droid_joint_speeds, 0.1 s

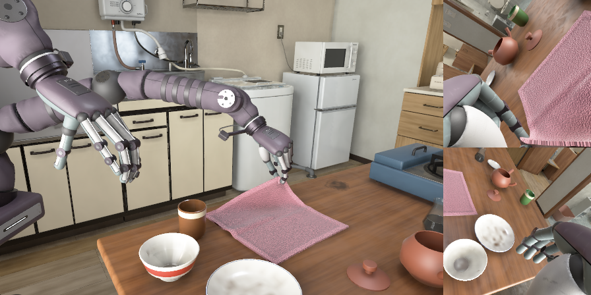R joints -27 10 4 112 -52 45 58, 576 -76 243, 0 0 -100, 100 0 0, 114, tips 15 -24 137, 21 109 141, 4 109 141, -13 110 136, -28 111 118. L joints 21 56 33 48 -32 38 -46, 860 351 78, 29 17 -94, -78 62 -12, 0, tips 14 -32 140, 15 -48 142, 7 -38 66, -9 -36 58, -23 -35 52. Torso joints 332. Camera 893 -524 442, -22 93 -30, 97 23 1

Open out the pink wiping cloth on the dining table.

[0.00, 0.00, 0.00, 0.00, 0.00, 0.00, 0.00, 0.00, 0.000, 0.000, 0.000, 0.000, 0.000, 0.000, 0.000, 0.000, 0.000, 0.000, 0.000, 0.000, 0.000, 0.000, 0.000, 0.17, 0.21, 0.17, -0.23, 0.07, 0.16, -0.27, 0.99, 0.000, 0.000, 0.000, 0.000, 0.000, 0.000, 0.000, 0.000, 0.000, 0.000, 0.000, 0.000, 0.000, 0.000, 0.000, 0.000]
